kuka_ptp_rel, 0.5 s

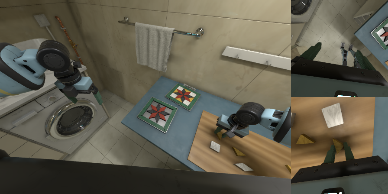R joints 101 72 -105 111 77 -67 -107, 405 -398 811, -1 0 -100, 53 85 0, 27. L joints 109 60 -78 118 92 -98 57, 432 286 1010, 0 0 -100, 0 -100 0, 110. Torso joints 442. Base. Camera 172 5 1352, 66 4 -75, 7 -100 0

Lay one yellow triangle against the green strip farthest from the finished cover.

R: PTP_REL {A1 2.49, A2 -3.67, A3 2.47, A4 3.88, A5 0.96, A6 -5.28, A7 16.35}
R: GRIP(22.4)
L: PTP_REL {A1 -0.14, A2 -0.04, A3 -0.09, A4 -0.13, A5 -0.09, A6 0.10, A7 -0.10}
